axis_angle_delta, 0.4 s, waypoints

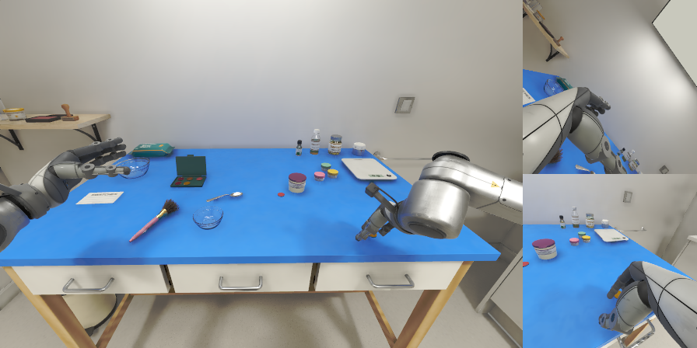R 570 -277 944, 29 34 -89, 74 -67 -2, 18, tips 15 26 134, 17 75 136, 7 47 80, -11 43 71. L 580 304 1159, 52 -85 6, -84 -53 -12, 104, tips 9 10 133, 25 -112 135, 6 -113 135, -11 -113 131. Camera 145 -1 1332, 89 -1 -45, -1 -100 0

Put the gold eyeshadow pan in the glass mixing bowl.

right position: -3.4 -3.5 3.8; rotation: 0.16 0.93 0.33 0.2; gripper: 1.8; thumb: 0.1 0.0 0.0; index: 0.0 0.0 0.0; middle: 0.0 0.0 0.0; ring: 0.0 0.0 0.0
left position: 0.0 0.0 0.0
